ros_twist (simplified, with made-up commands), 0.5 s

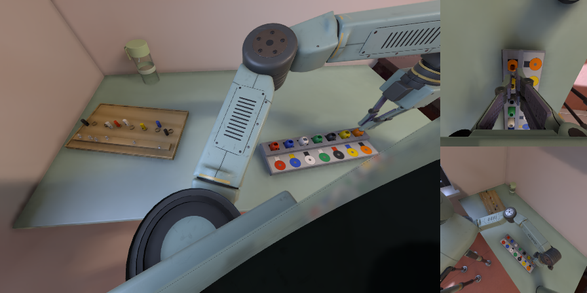R 284 -565 93, 0 1 -100, -97 26 0, 6. Base. Head -27 57. Camera 218 -32 428, 48 -24 -84, -45 -89 0

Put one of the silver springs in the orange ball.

twist: {linear: {x: -0.004, y: -0.014, z: -0.004}, angular: {x: 0.00, y: -0.01, z: -0.03}}
gripper: {position: 0.004}
cmd_vel: {linear: {x: 0.000, y: 0.000}, angular: {z: 0.000}}
head: {pan: 0.00, tilt: 0.00}
